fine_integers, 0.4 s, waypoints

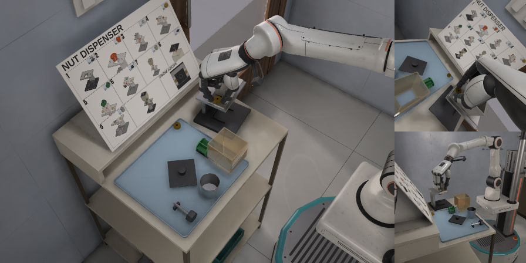R 616 159 160, 0 -3 -100, 90 44 -1, 8, tips 22 45 177, 23 86 178, 10 63 99, -14 59 88, -31 58 79. Camera 114 838 1138, 38 -45 -81, -76 -65 0
61648,15851,16034,16547,26499,-299,766,2225,4545,17654,2273,8560,17808,958,6324,9864,-1420,5863,8827,-3095,5811,7921

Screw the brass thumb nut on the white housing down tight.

61714,15700,16088,16523,26475,-323,1274,1138,4313,17654,3183,8868,17802,957,6327,9794,-1424,5863,8849,-3000,5822,7834
